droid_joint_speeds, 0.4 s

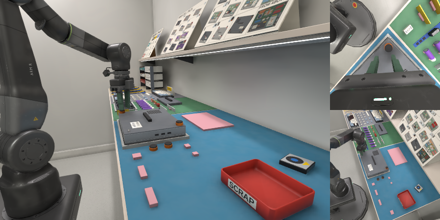R joints -45 12 96 0 72 85, 368 214 83, 0 -1 -100, 64 77 -1, 36. Torso joints 257. Base. Camera 322 -582 256, 27 93 -24, 96 -29 -3

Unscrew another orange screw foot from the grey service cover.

[-0.14, 0.08, 0.03, 0.01, -0.12, 1.21, 0.67, 0.000, 0.000, 0.000, 0.000]
